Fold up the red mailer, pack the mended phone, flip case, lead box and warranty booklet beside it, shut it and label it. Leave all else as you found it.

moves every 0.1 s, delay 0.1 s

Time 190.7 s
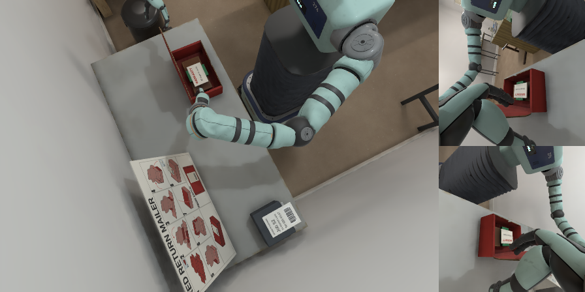C580 R445701396481592466589502454063t513502604i518577605m503577605e484690458 L480701321461592508477499403066t513501604i517423606m503421605e559678293

R515498477 L491498525t500495500i500499500m500501500
R513498480499501500500 L493498521t500494500i500501500m500502500
R511498483499502500500 L494498518500498501500t499500500i501500500m500502500
R509498486499503501500 L495498515500497501500t500502500
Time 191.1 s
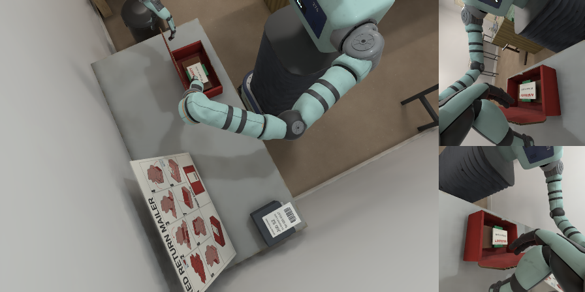C580 R450701387480592466588502453063t513502604i518577605m503577605e485693453 L476700330461592508477498403060t513496604i518424605m503422605e554678297

R508499488499503501500 L497498513500497501500m500501500
R505499493 L499498508t500501500
Li499500500
hold
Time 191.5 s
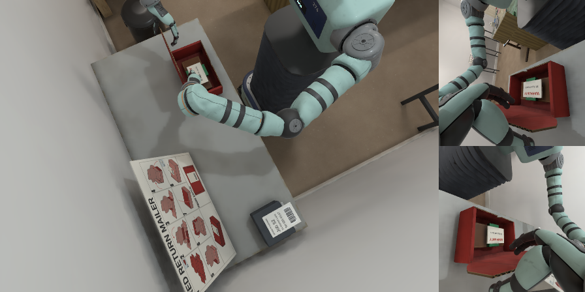C580 R452701384478591466587502450063t513502604i518577605m503577605e486694452 L474700334460591507479498402062t513498604i518423605m503423605e553678298

hold
hold
hold
R502497500
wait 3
